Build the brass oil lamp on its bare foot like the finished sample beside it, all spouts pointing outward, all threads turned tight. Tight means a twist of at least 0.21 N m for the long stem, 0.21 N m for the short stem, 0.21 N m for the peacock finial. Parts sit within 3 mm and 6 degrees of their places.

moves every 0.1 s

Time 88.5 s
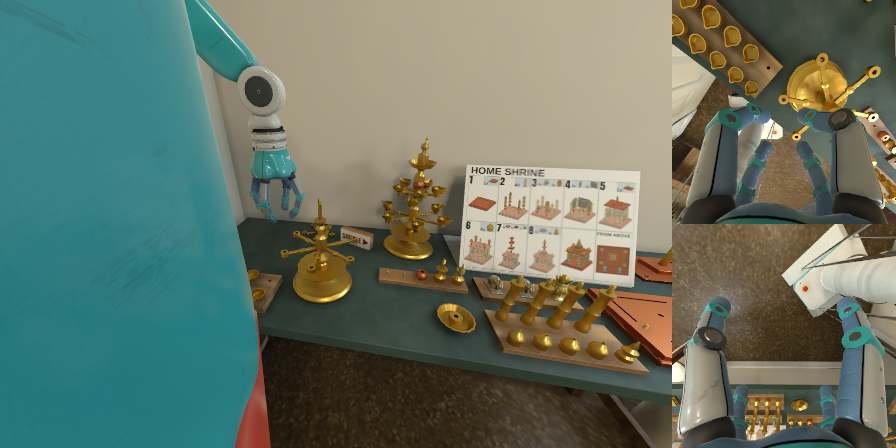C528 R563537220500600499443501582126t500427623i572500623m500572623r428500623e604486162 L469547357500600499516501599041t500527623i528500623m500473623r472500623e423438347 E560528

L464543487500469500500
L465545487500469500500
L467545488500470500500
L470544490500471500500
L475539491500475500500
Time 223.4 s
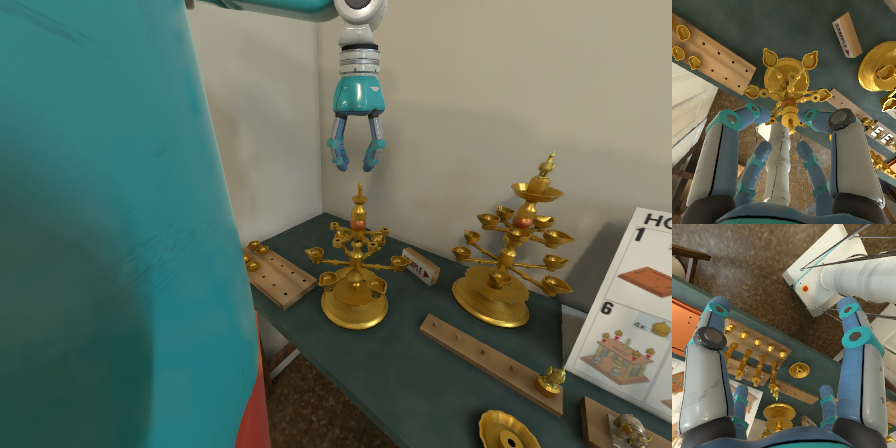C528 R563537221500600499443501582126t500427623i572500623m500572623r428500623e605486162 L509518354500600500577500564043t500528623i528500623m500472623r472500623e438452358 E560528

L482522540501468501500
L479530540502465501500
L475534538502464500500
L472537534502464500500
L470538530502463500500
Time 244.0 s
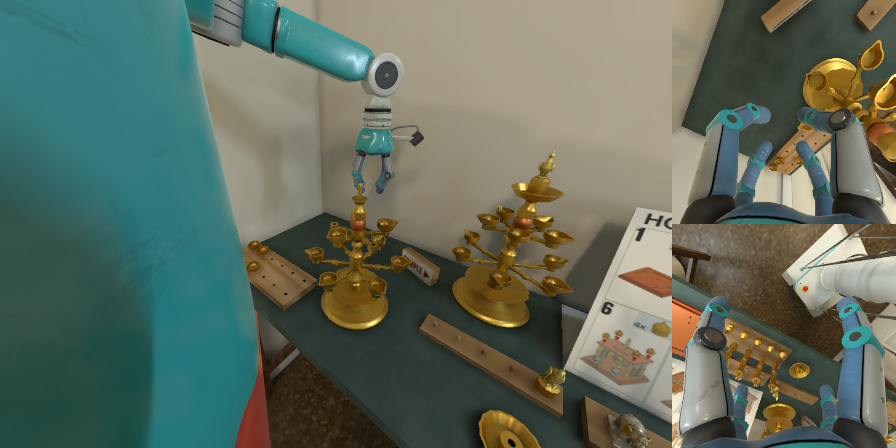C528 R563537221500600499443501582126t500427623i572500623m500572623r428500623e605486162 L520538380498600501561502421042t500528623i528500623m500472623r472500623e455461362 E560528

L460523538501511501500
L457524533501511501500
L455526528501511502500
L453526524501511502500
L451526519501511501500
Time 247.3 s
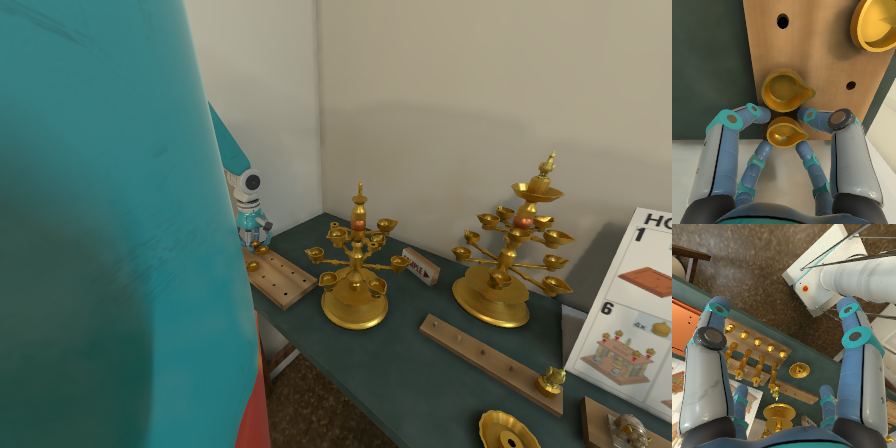C528 R563537221500600499443501582126t500427623i572500623m500572623r428500623e605486162 L438591397492599507506507400041t500527623i527500623m500473623r473500623e428477357 E560528

Lt500494500i495500500m500505500r506500500
Lt500494500i494500500m500505500r506500500
Lt500494500i495500500m500505500r506500500
Lt500498500i494500500m500505500r506500500
Lt500496498i495500498m500505498r506500498
Lt500493496i490500495m500510495r511500495
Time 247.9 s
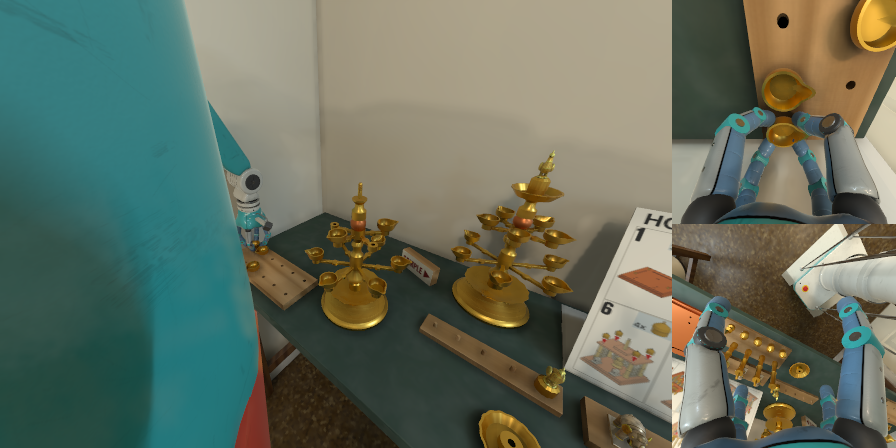C528 R563537221500600499443501582126t500427623i572500623m500572623r428500623e605486162 L438591398492599507506507400029t500520624i521500624m500478624r479500625e428476357 E560528

Lt500489495i486500493m500514493r515500492
Lt500490495i486500493
L500497500r513500493
L500494500
L502488500
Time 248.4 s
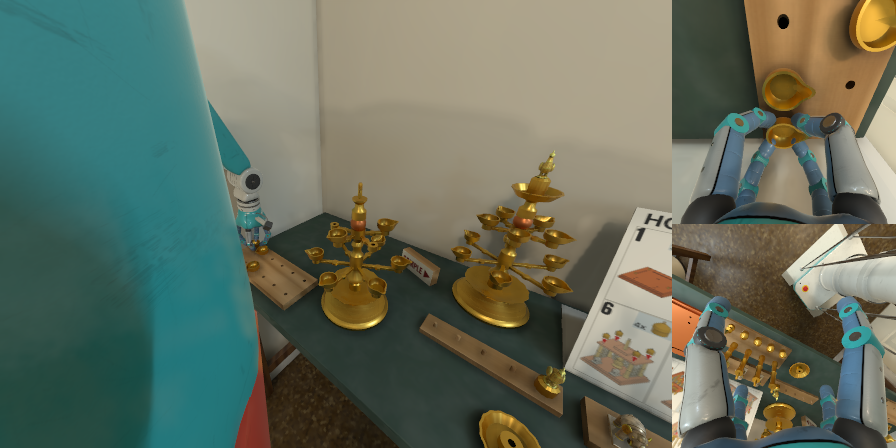C528 R563537221500600499443501582126t500427623i572500623m500572623r428500623e605486162 L438590397492599507506507400027t500519623i520500623m500479623r480500623e428476357 E560528

L506479501
L517473503500508500500
L532472503498523500500
L544472501496535500500
L550470498495543499500
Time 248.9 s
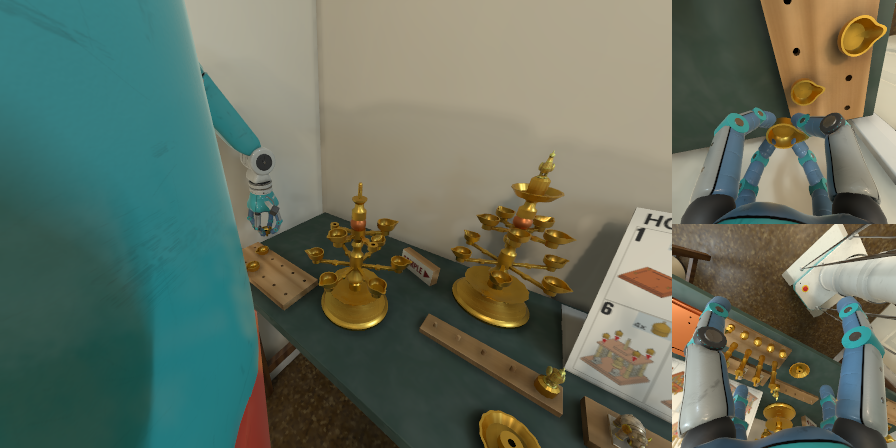C528 R563537221500600499443501582126t500427623i572500623m500572623r428500623e605486162 L451577398494600506476504403027t500519623i520500623m500479623r480500623e429467357 E560528

L551469495496547499500
L550468491497548499500
L550469486497548499500
L549469482498547498500e509489502
L548469478499547497500
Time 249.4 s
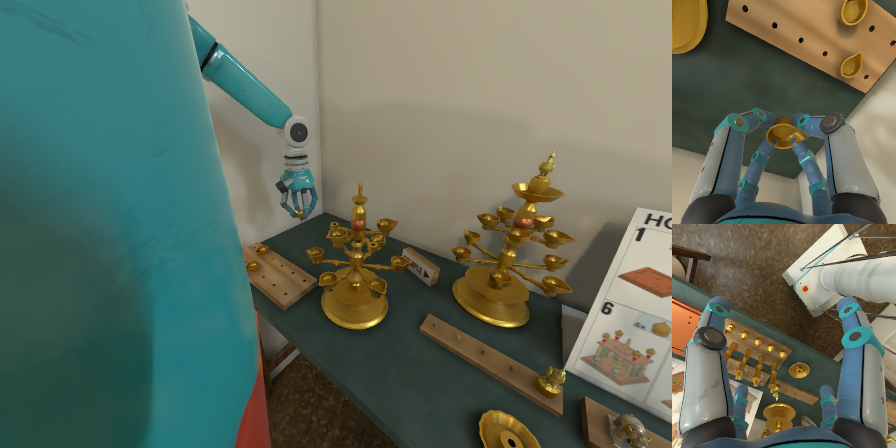C528 R563537221500600499443501582126t500427623i572500623m500572623r428500623e605486162 L480560392501600503409502459026t500519623i520500623m500479623r480500623e432462358 E560528

L546468475499548497500
L543470471500548498500
L541471467501548497500
L538472464501547497500
L535474462501545497500
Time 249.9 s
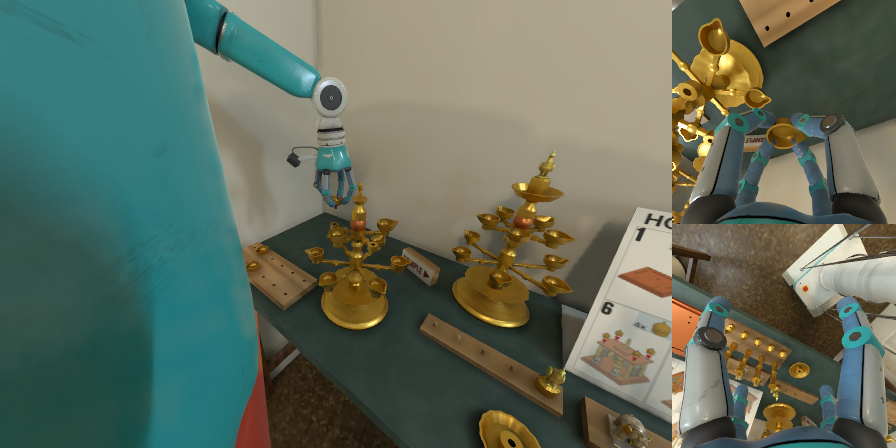C528 R563537221500600499443501582126t500427623i572500623m500572623r428500623e605486162 L501546378507600500408506540026t500519623i520500623m500479623r480500623e436458359 E560528

L530478463502540497500
L523484467502532497500
L515490475501521498500
L508496484500509499500
L504499491500502499500
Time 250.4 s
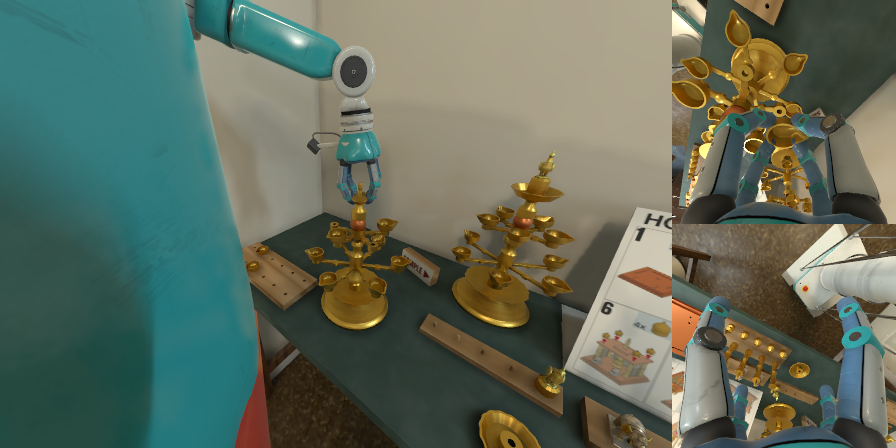C528 R563537221500600499443501582126t500427623i572500623m500572623r428500623e605486162 L515537361511599498447508584026t500519623i520500623m500479623r480500623e440459360 E560528

hold
hold
hold
L499502500
L499505500500499501500
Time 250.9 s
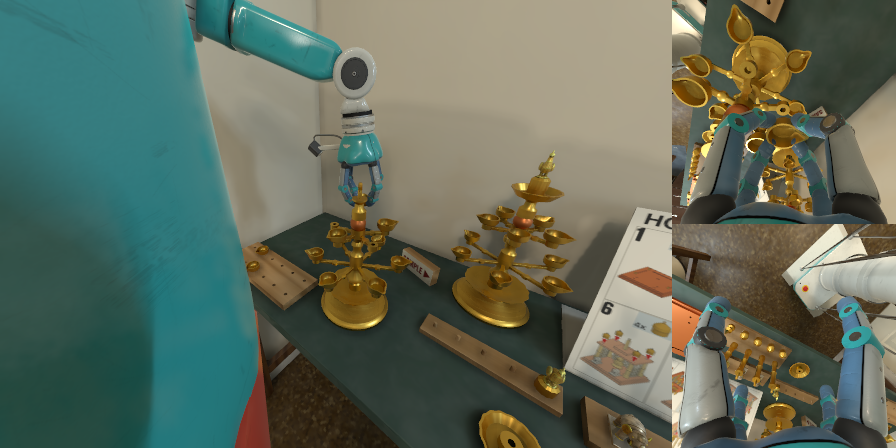C528 R563537221500600499443501582126t500427623i572500623m500572623r428500623e605486162 L515538360511599498447508584026t500519623i520500623m500479623r480500623e441459360 E560528

L499508500
L499510500499499501500
L499509500
L499507500
L500506499
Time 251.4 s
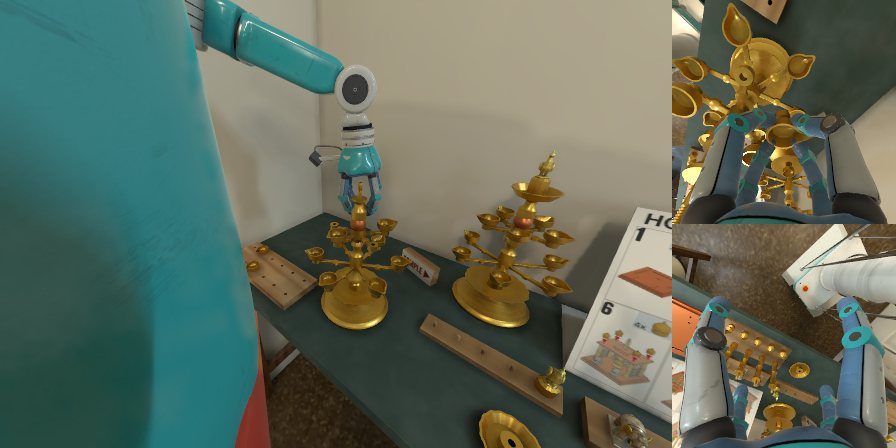C528 R563537221500600499443501582126t500427623i572500623m500572623r428500623e605486162 L515544360510599497446508584026t500519623i520500623m500479623r480500623e442462361 E560528

L500506499
L499505500
L499503500
hold
hold
hold
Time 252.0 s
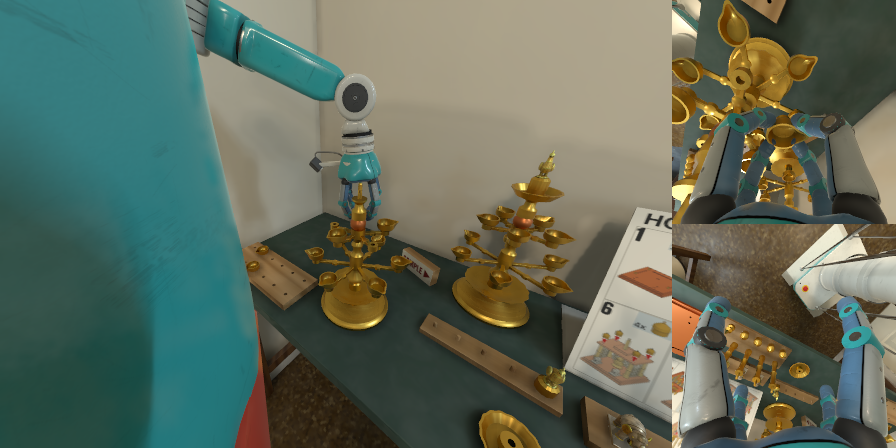C528 R563537221500600499443501582126t500427623i572500623m500572623r428500623e605486162 L515546360510599497446508584026t500519623i520500623m500479623r480500623e443464361 E560528

L499499500500499501500t500496498i493500497m500507497r506500497
Lt500501500i499500500m500501500r501500500
L500499499500500500500t500501500i501500500m500499500r499500500
Lt500502500i503500500m500497500r497500500
Lt500503500i504500500m500496500r496500500
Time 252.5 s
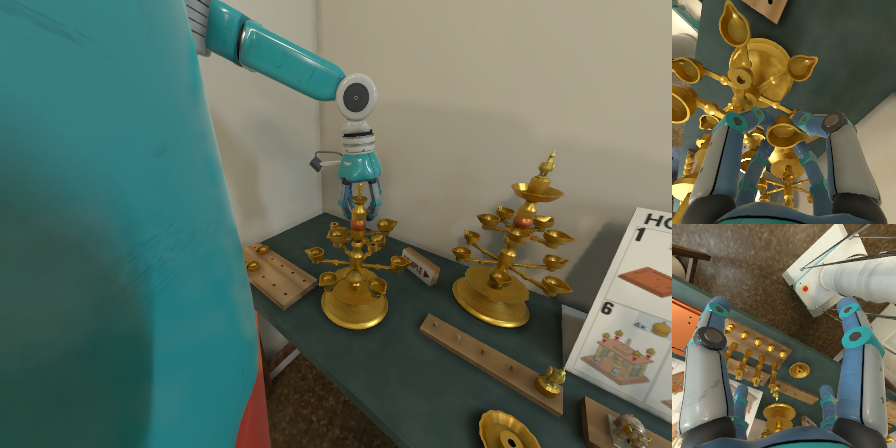C528 R563537221500600499443501582126t500427623i572500623m500572623r428500623e605486162 L515546360509600497445508583031t500521623i523500623m500477623r478500623e443464361 E560528

L499498500t500507500i506500500m500494500r494500500
L499496500t500506500m500496500e502495500
L500492501i503500500
L500485504
L499480511
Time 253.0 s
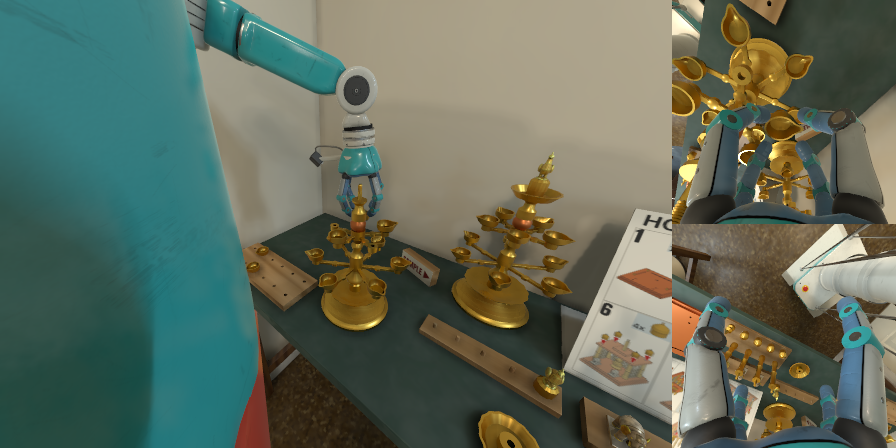C528 R563537221500600499443501582126t500427623i572500623m500572623r428500623e604486162 L515543361509600497445508583042t500528623i528500623m500472623r473500623e443462361 E560528

L494480525500494500500
L486485537499488501500
L474495541499484502500
L463505539499482502500
L457515532499481502500
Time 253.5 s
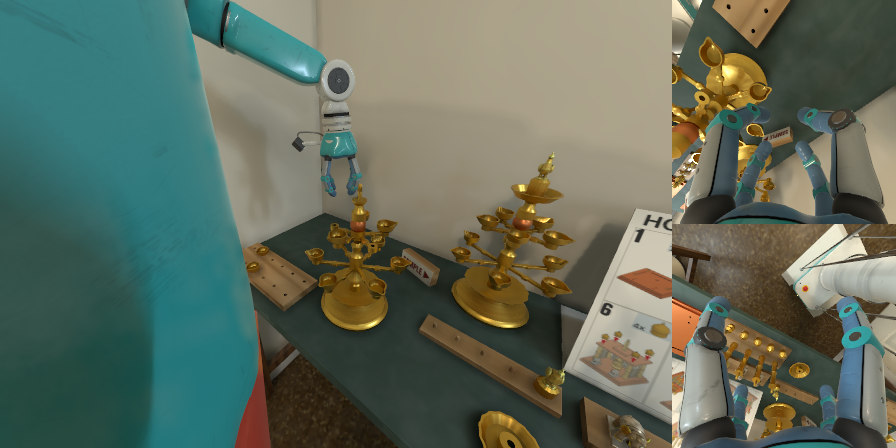C528 R563537221500600499443501582126t500427623i572500623m500572623r428500623e604486162 L502540381508600497425507566042t500528623i528500623m500472623r472500623e436458359 E560528

L454521526500481502500
L453526520500481502500
L453529515500481502500
L453531511500481502500
L454532508500481502500
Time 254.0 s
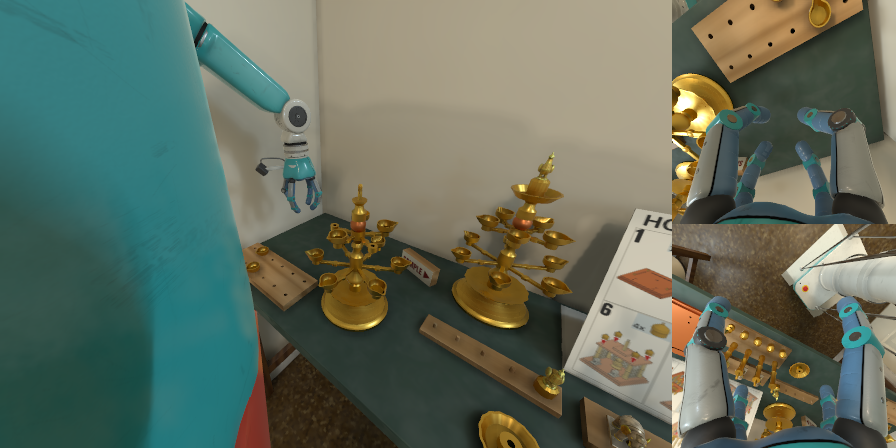C528 R563537221500600499443501582126t500427623i572500623m500572623r428500623e604486162 L477556390504600499406504534042t500528623i528500623m500472623r472500623e429458356 E560528

L455533506500481502500
L456535503500482502500
L457535500500482502500
L460533498500483501500
L466529498500486501500
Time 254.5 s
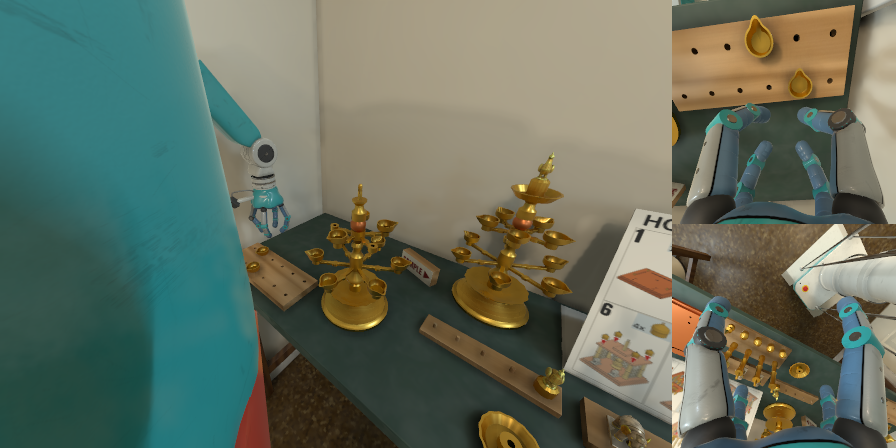C528 R563537221500600499443501582126t500427623i572500623m500572623r428500623e604486162 L454576391502600499400502501042t500528623i528500623m500472623r472500623e426464356 E560528

L473524498500489501500
L482516497500493501500e502509501
L489509498
L496503499
hold
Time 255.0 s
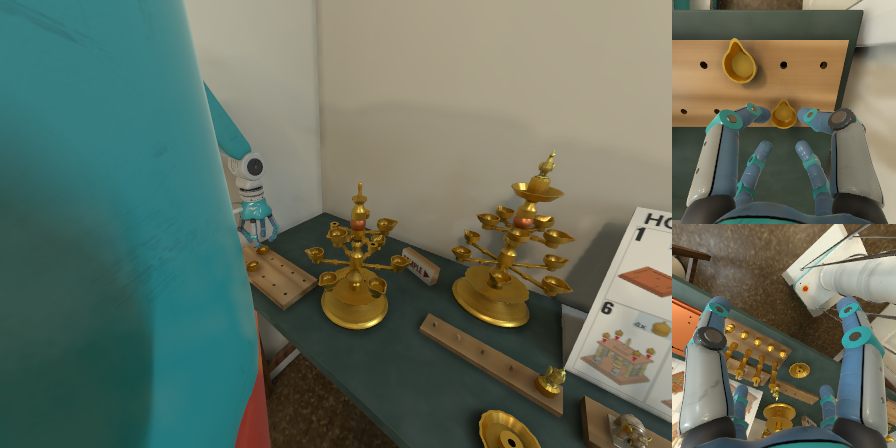C528 R563536221500600499443501582126t500427623i572500623m500572623r428500623e605486162 L446582390500600499400500493042t500528623i528500623m500472623r472500623e426467356 E560528

hold
hold
hold
L501499500
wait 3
L500503499
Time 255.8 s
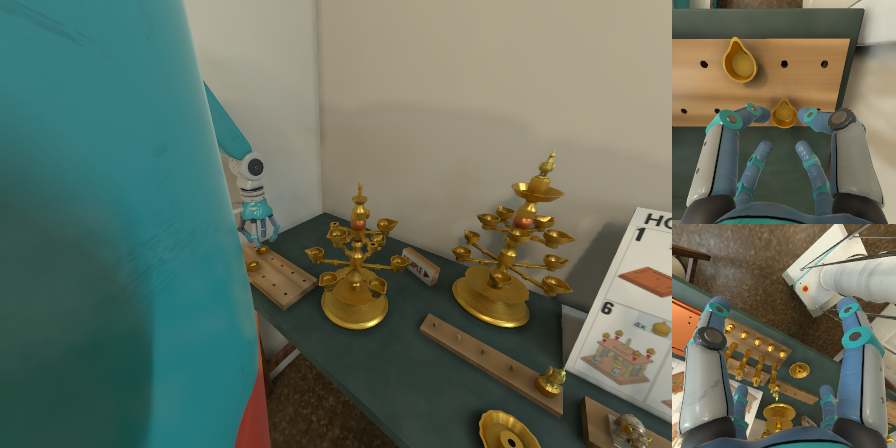C528 R563536221500600499443501582126t500427623i572500623m500572623r428500623e605486162 L447582390500600499400500493042t500528623i528500623m500472623r472500623e426467356 E560528

L499509499
L499515500
L499518500
L499515499
L500508499
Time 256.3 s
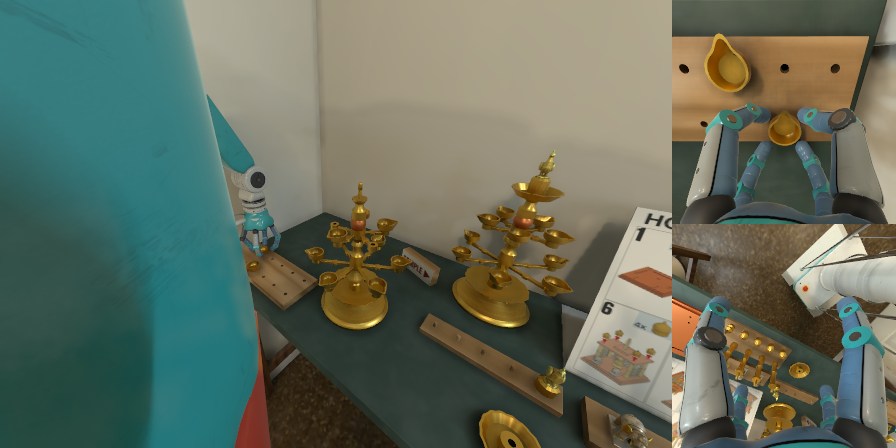C528 R563536221500600499443501582126t500427623i572500623m500572623r428500623e605486162 L447590390500600499400500493042t500528623i528500623m500472623r472500623e428474357 E560528

L500503500
hold
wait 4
L499498500
hold
hold
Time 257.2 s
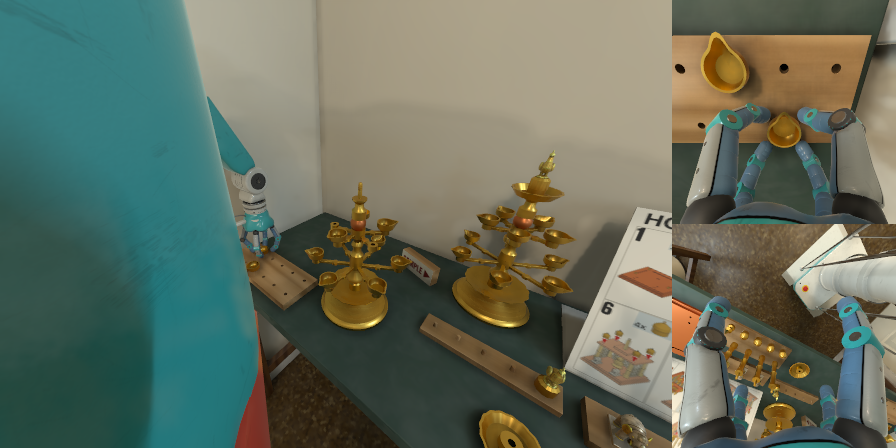C528 R563536221500600499443501582126t500427623i572500623m500572623r428500623e605486162 L447591390500600499400500493042t500528623i528500623m500472623r472500623e428475357 E560528

hold
Lt500495500i494500500m500505500r505500500
hold
Lt500495500m500505500r505500500
Lt500495500i494500500m500505500r505500500
L499499500t500495500i494500500m500505500r505500500
Lt500495500i494500500m500505500r505500500
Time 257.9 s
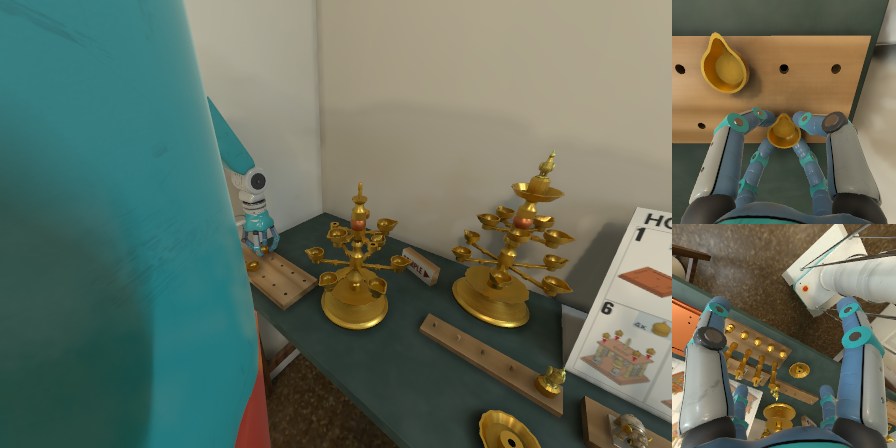C528 R563536221500600499443501582126t500427623i572500623m500572623r428500623e605486162 L447591390500600499400500493029t500521624i521500624m500478624r478500624e428475357 E560528

Lt500498499i496500498m500504499r504500499
Lt500495497i491500495m500509496r509500496
Lt500491495i486500492m500514493r514500493
Li485500493
L500497499i486500494
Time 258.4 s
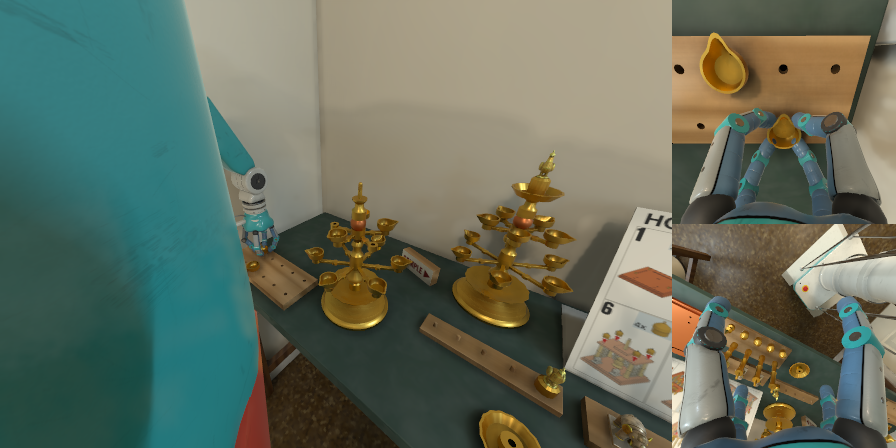C528 R563536221500600499443501582126t500427623i572500623m500572623r428500623e605486162 L447591390500600499400500493027t500520623i520500623m500480623r480500623e428475357 E560528

L500495499
L501489501
L503481502
L513475507500504500500t500493497i488500495m500510495r511500495
L527475514500511500500t500494497i490500496m500508496r509500496
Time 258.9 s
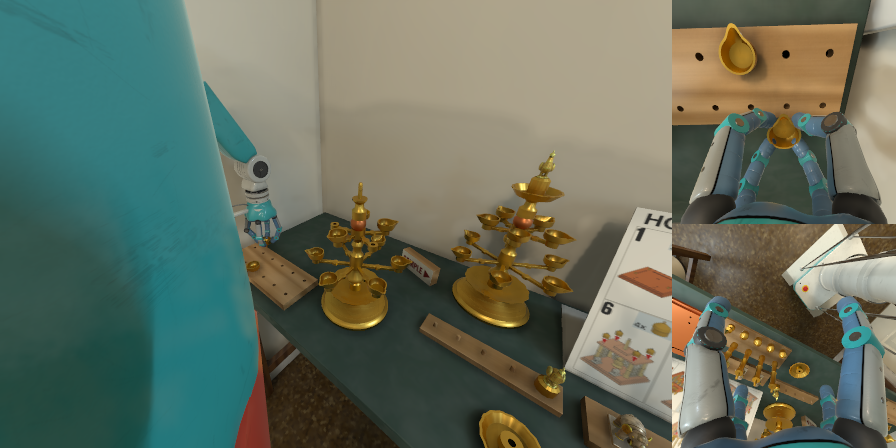C528 R563536221500600499443501582126t500427623i572500623m500572623r428500623e605486162 L451582393500600499400500498027t500520623i520500623m500480623r480500623e427470357 E560528

L538474517500518500500
L543472516500522500500t500494498
Re500500500 L545468510500524500500m500509497e514492505
L545465502500525499500e514487504
L542464493500525499500t500492497i489500495m500511496r511500495e508486502
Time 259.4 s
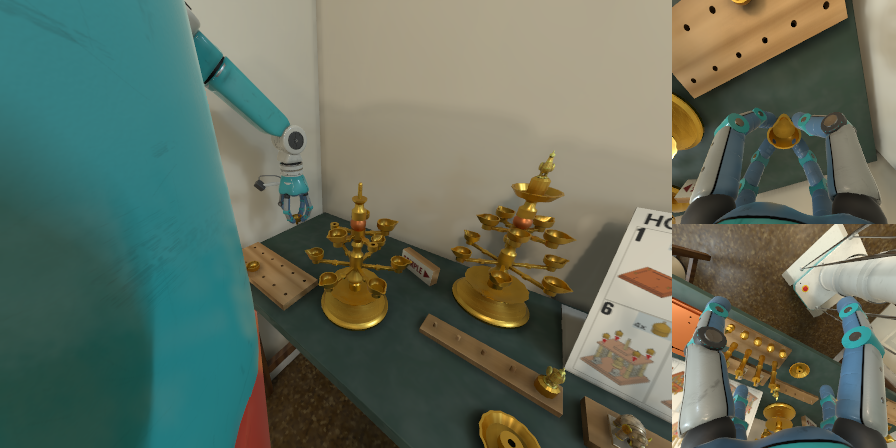C528 R563537221500600499443501582126t500427623i572500623m500572623r428500623e605486162 L475566398501600499409501540027t500520623i520500623m500479623r479500623e434466359 E560528

L537463483500524500500t500492496i487500494m500512495r513500494
L533464473500524500500t500491496m500513494
L528465465500525500500
L522468458500525500500
L517471454500524500500
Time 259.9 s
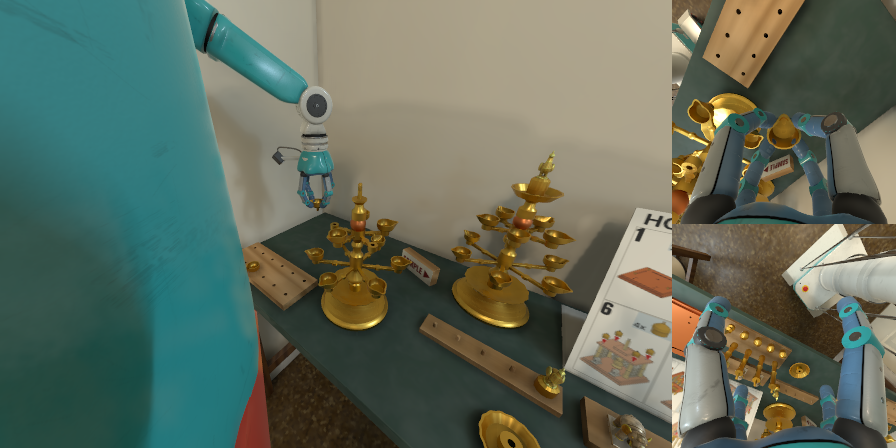C528 R563537221500600499443501582126t500427623i572500623m500572623r428500623e604486162 L490548380500600500437500578027t500520623i520500623m500480622r480500623e433457358 E560528

L514474451500524500500
L513478450500524500500
L513482454499522500500
L514487461499518500500
L514492472499512500500
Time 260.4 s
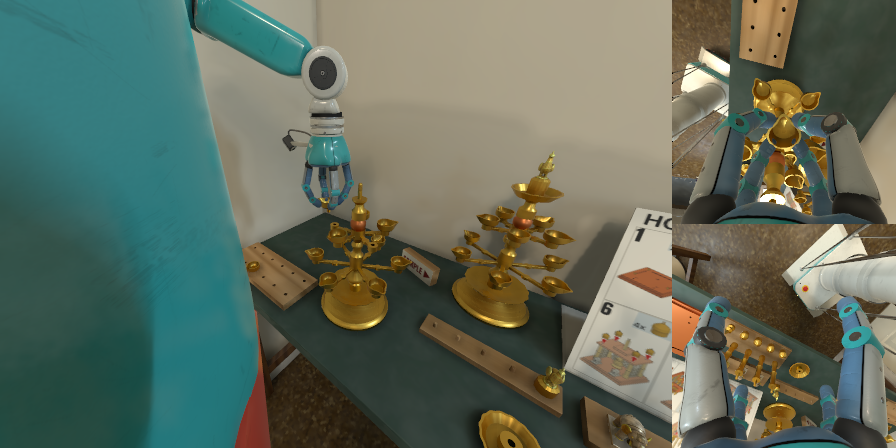C528 R563537221500600499443501582126t500427623i572500623m500572623r428500623e605486162 L498538356500600500472500596027t500520623i520500623m500480622r480500623e432453357 E560528

L511496483500506500500
L507498492
hold
hold
hold
L499501500
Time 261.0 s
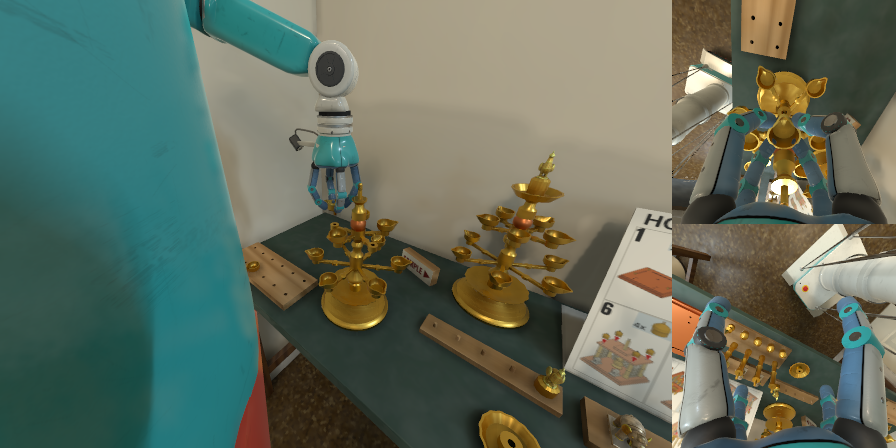C528 R563537221500600499443501582126t500427623i572500623m500572623r428500623e605486162 L501538353500600500475500597027t500520623i520500623m500480622r480500623e434455358 E560528

L499504500
L499508500500501500500
L499510501500502500500
L499509500
L499507500
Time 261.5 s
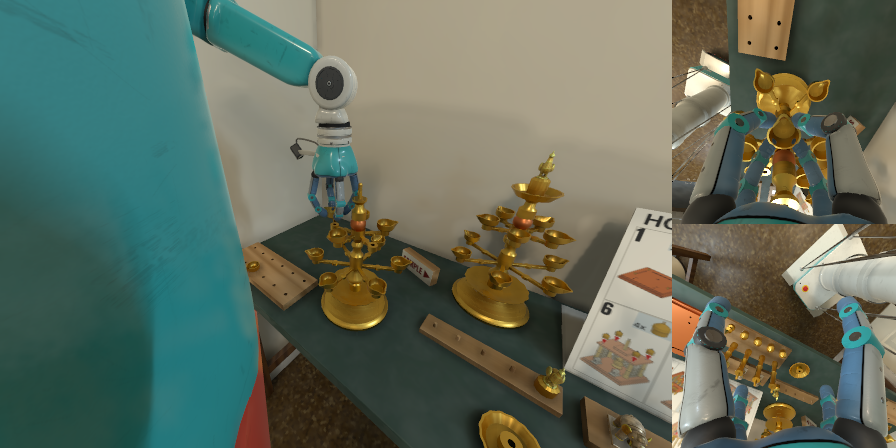C528 R563537221500600499443501582126t500427623i572500623m500572623r428500623e605486162 L501542353500600500477500597027t500520623i520500623m500480622r480500623e435457358 E560528

L499507500
L499506500
L499504500
L500503499t500493497i489500495m500510496r511500495
Lt500494498i491500497m500508497r509500497
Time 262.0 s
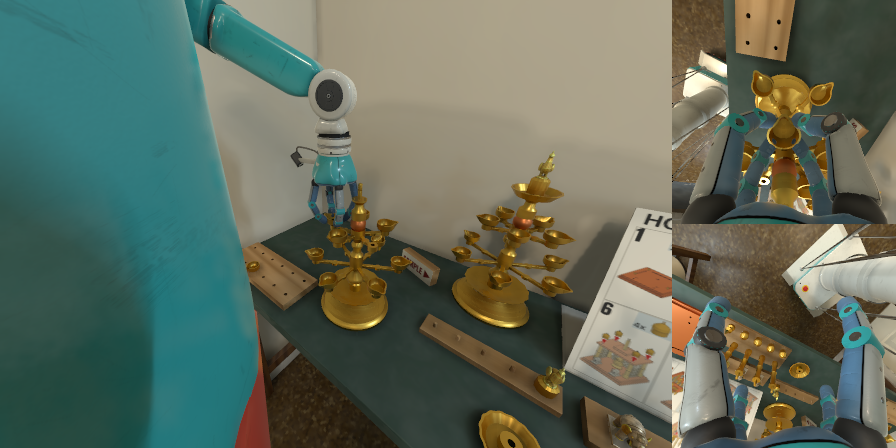C528 R563537221500600499443501582126t500427623i572500623m500572623r428500623e605486162 L500546353500600500477500597027t500520623i520500623m500480622r480500623e436459359 E560528

hold
L499499500
L499499500r509500496
hold
hold
Lt500497498i495500498m500504498r505500498
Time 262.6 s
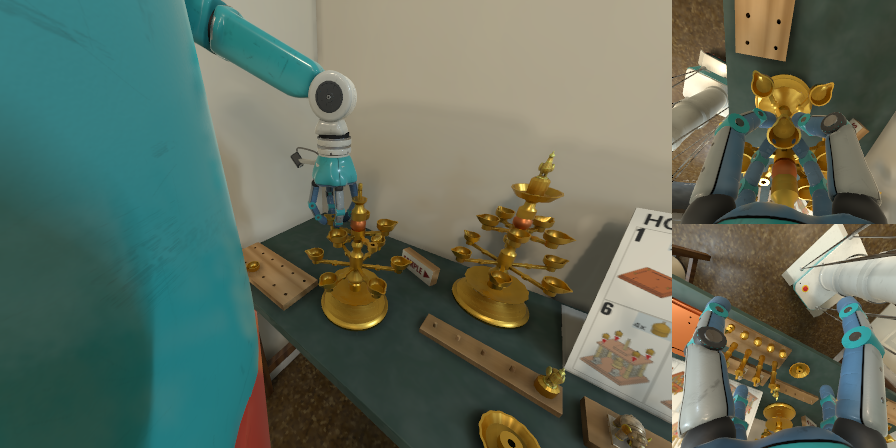C528 R563537221500600499443501582126t500427623i572500623m500572623r428500623e605486162 L500546353500600500477500597027t500520623i520500623m500479623r479500623e436459359 E560528

L499499500500499499500t500501500i499500500m500501500r500500501
Lt500502500i502500500m500499500r498500500
L500499499500501500500t500503500i503500500m500497500r497500500
L500499500t500504500i504500500m500496500r496500500
L500498500t500505500i506500500m500494500r495500500
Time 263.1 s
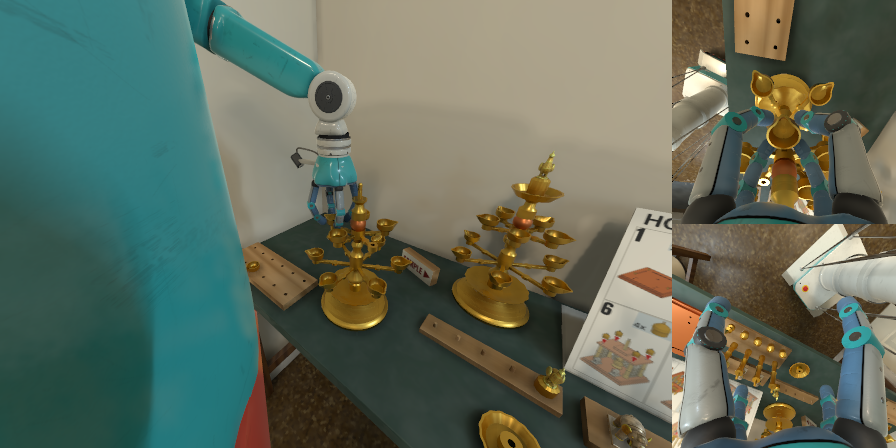C528 R563537221500600499443501582126t500427623i572500623m500572623r428500623e604486162 L501546353500600500477500597035t500524623i524500623m500476623r476500623e436459359 E560528

L499495500m500496500
L499492500
L496487501
L493482505
L493482519
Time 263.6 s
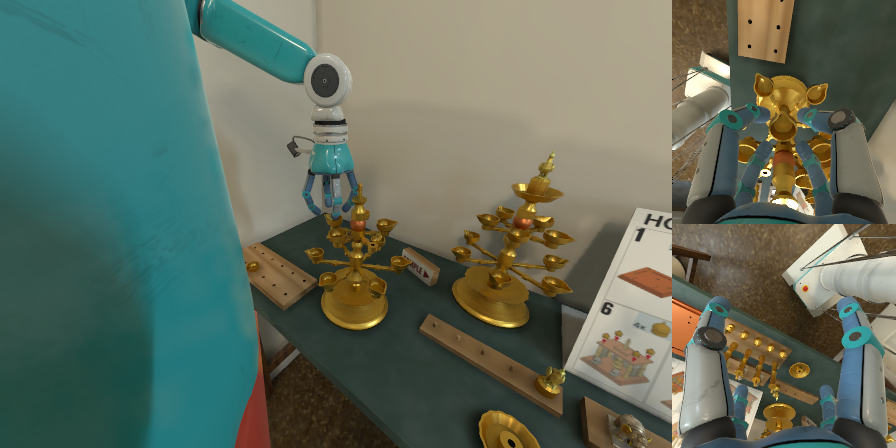C528 R563537221500600499443501582126t500427623i572500623m500572623r428500623e605486162 L499540355500600500477500597041t500527623i528500624m500473623r473500623e433455358 E560528

L494487534500501500500
L498497543500503500500
L499507545500503500500
L491521537500503500500
L479532525500503500500
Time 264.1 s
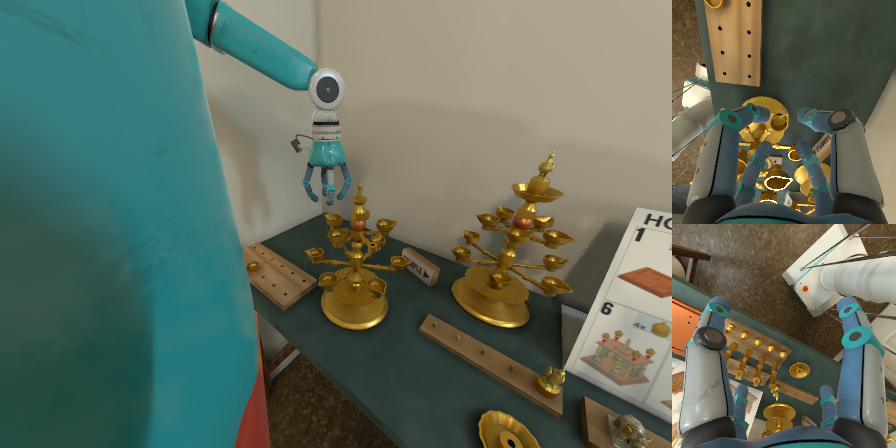C528 R563537221500600499443501582126t500427623i572500623m500572623r428500623e604486162 L495545377500600499482501598041t500527623i528500624m500473623r473500623e433456358 E560528

L468537512501503500500
L461538502501503500500
L457536495500503500500
L455535491500503500500
L453533488500503500500
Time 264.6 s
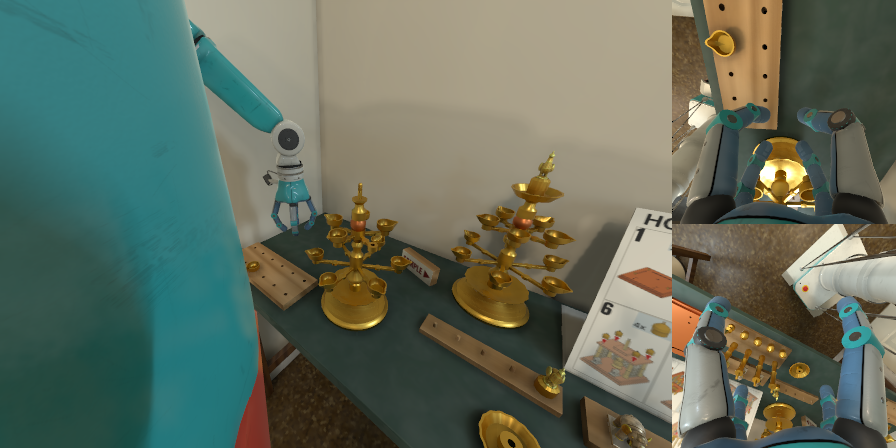C528 R563537221500600499443501582126t500427623i572500623m500572623r428500623e605486162 L473566376500600499487501599041t500527623i528500624m500473623r472500623e428459356 E560528

L453531487500503500500e491499496
L455528488500503500500e493501497
L458525490500503500500e494504498
L461520493500502500500
L469514496500502500500
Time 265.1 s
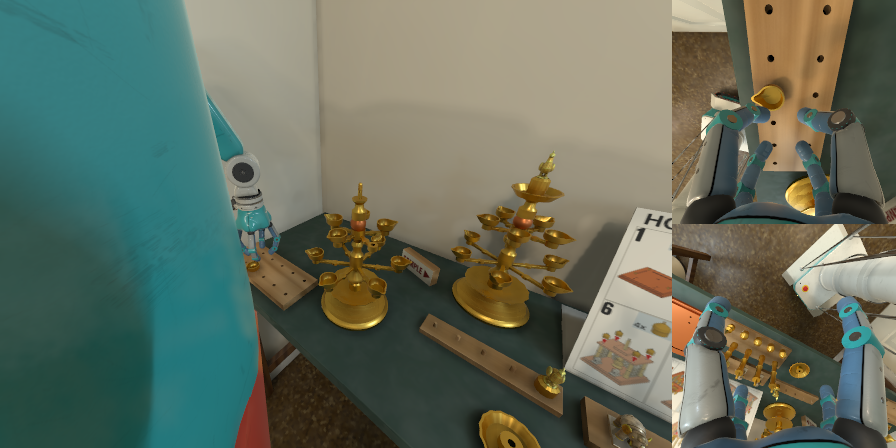C528 R563537221500600499443501582126t500427623i572500623m500572623r428500623e605486162 L450580371501600499492501600041t500527623i528500624m500473623r473500623e424460355 E560528

L479508500
L487503502
L494501502
hold
hold
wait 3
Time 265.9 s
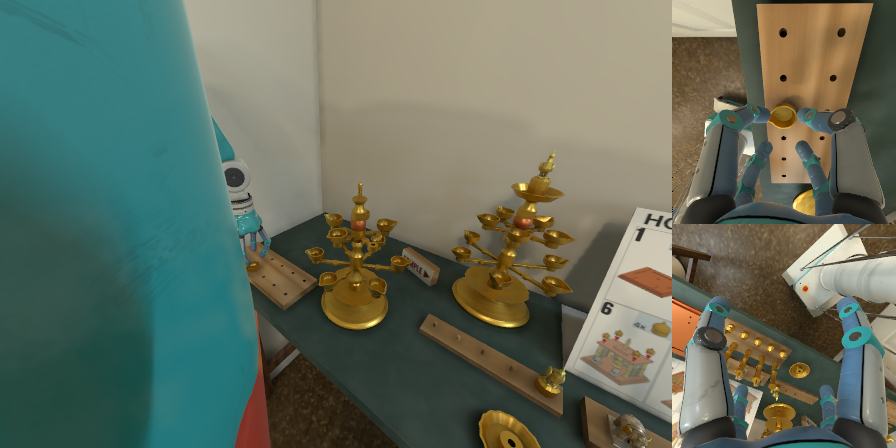C528 R563537221500600499443501582126t500427623i572500623m500572623r428500623e605486162 L445582371500600499493501600041t500527623i528500624m500473623r473500623e423461354 E560528

hold
L500499499
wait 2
L500499500
hold
L500503500
L499509500
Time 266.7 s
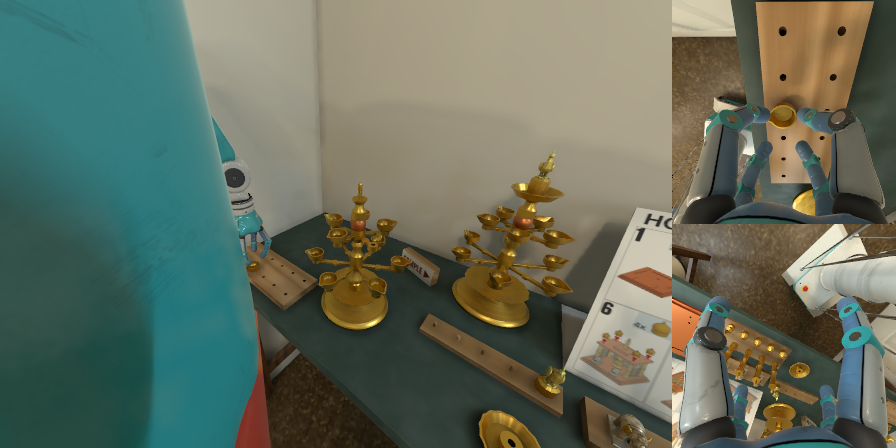C528 R563537221500600499443501582126t500427623i572500623m500572623r428500623e605486162 L446583371500600499493501600041t500527623i528500624m500473623r473500623e423462355 E560528

L499515500
L499518500
L499515499
L500508499
L500503500
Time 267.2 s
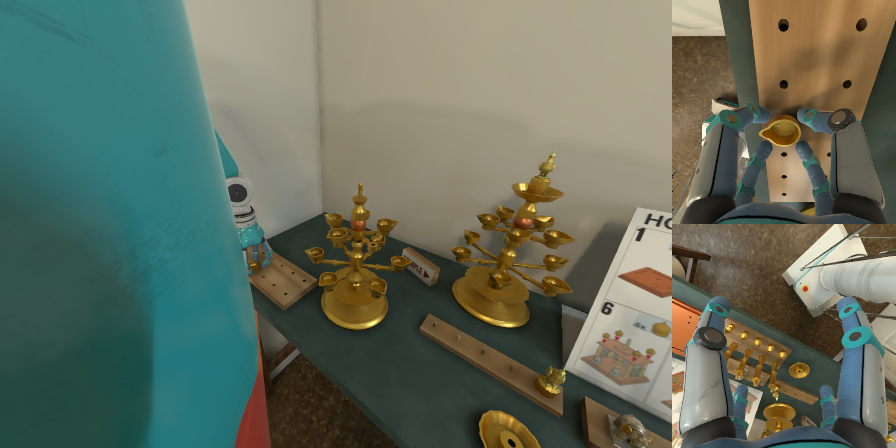C528 R563537221500600499443501582126t500427623i572500623m500572623r428500623e605486162 L446591371500600499493501600041t500527623i528500624m500473623r473500623e425469356 E560528

hold
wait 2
Lt500495500i494500500m500504500r505500500
hold
Lt500495500i494500500m500504500r506500500
Lt500495500i494500500m500504500r506500500
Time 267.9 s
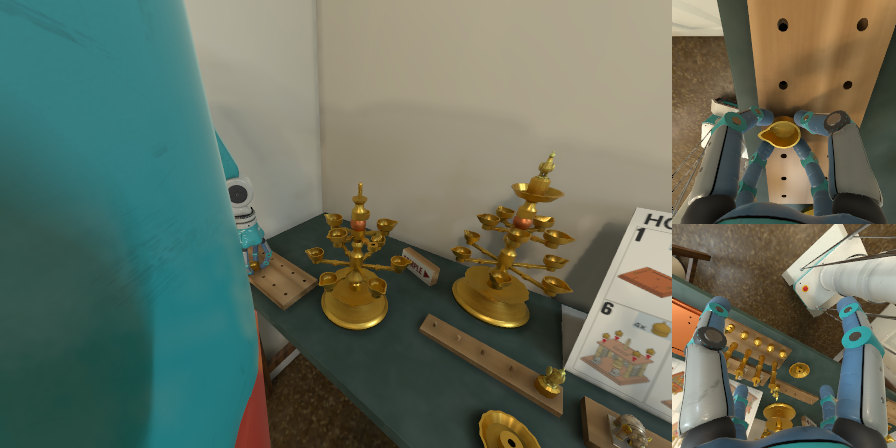C528 R563537221500600499443501582126t500427623i572500623m500572623r428500623e605486162 L446591371500600499493501600033t500523623i523500624m500476623r477500623e425469356 E560528

Lt500495500i494500500m500504500r506500500
Lt500495500i496500499m500504500r506500499
Lt500498499m500501499r503500498
Lt500495497i491500496m500507497r508500496
Lt500492496i486500494m500512495r513500494
Lt500490495i484500492m500513494r515500493
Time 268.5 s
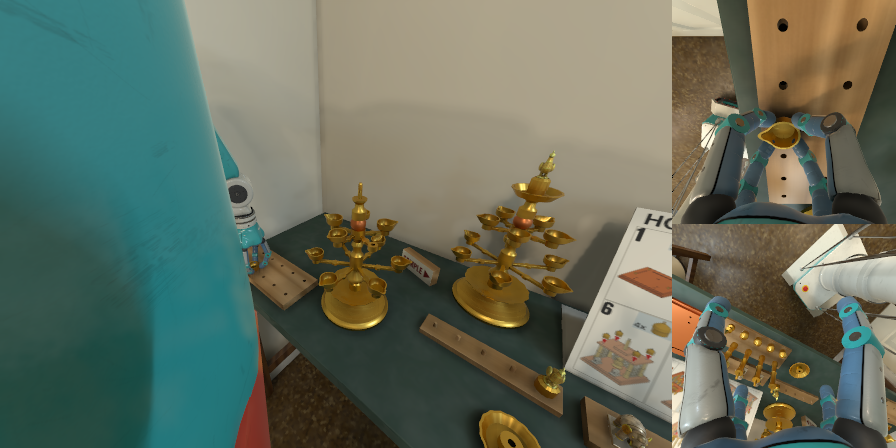C528 R563537221500600499443501582126t500427623i572500623m500572623r428500623e605486162 L446591371500600499493501600028t500520623i520500624m500479623r480500623e425469356 E560528

L500497500t500491496i485500493
L500494500m500512495r514500494
L500489500
L500484501
L506480506500498500500
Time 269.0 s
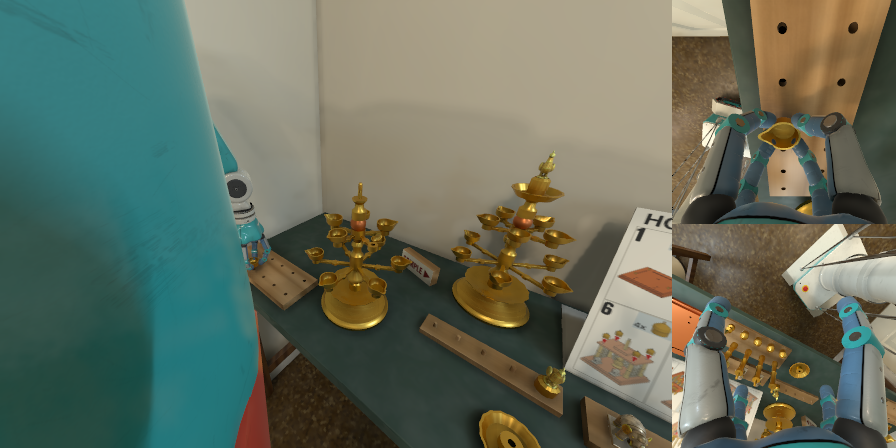C528 R563537221500600499443501582126t500427623i572500623m500572623r428500623e605486162 L446587372500600499493501600027t500519623i520500623m500479622r480500623e424466355 E560528

L515478512500496500500
L523474509500493500500
L528465497500488500500
L529458484500485500500
L530456474500483500500
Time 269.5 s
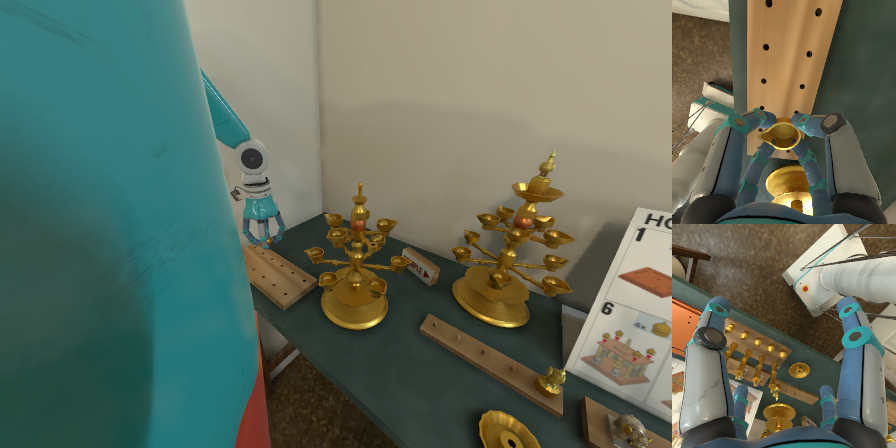C528 R563537221500600499443501582126t500427623i572500623m500572623r428500623e605486162 L458570372500600499476501597027t500519623i520500623m500479622r480500623e423455353 E560528

L530457468500482500500
L530459465500482500500
L531461463500482500500
L533464462499482500500
L533467462499482499500
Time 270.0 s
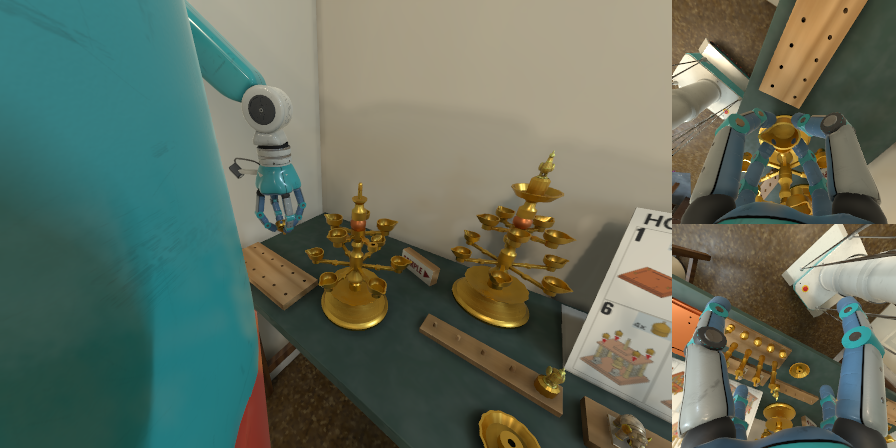C528 R563537221500600499443501582126t500427623i572500623m500572623r428500623e605486162 L476548353500600500445500584027t500519623i520500623m500479622r480500623e421446350 E560528

L534469463499482499500
L536472464500482500500
L537476464500483500500
L540480466499484500500e535521519
L543484469499484500500
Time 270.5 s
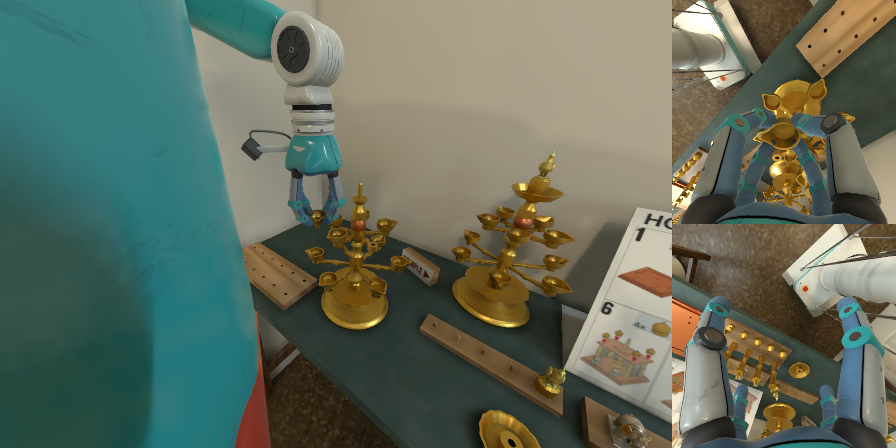C528 R563536221500600499443501582126t500427623i572500623m500572623r428500623e605486162 L496534333500600500422500562027t500519623i520500623m500479622r480500623e433453357 E560528

L545490477500484500500
L545499487500484500500
L537506500500486500500
L524511514500489499500
L511511519500493499500
